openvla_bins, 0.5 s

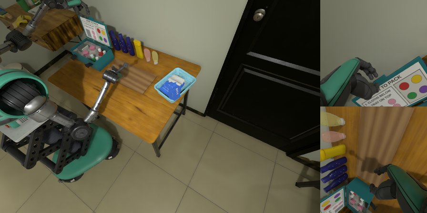R -306 -255 965, -48 -69 54, 35 41 84, 43, tips 18 50 120, 21 107 124, 4 110 125, -10 40 66, -22 39 59. L -511 -633 1017, 25 25 94, -51 85 -9, 15, tips 15 -34 122, 23 -63 125, 6 -65 124, -10 -40 65, -21 -39 59. Base. Camera 1528, -7 -51 -86

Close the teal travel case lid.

128 128 128 128 128 128 115 128 128 128 128 128 128 128 128 128 128 128 128 128 128 128 137 117 138 129 127 126 64 128 133 129 129 125 129 129 126 129 128 128 130 128 128 129 128 128 128
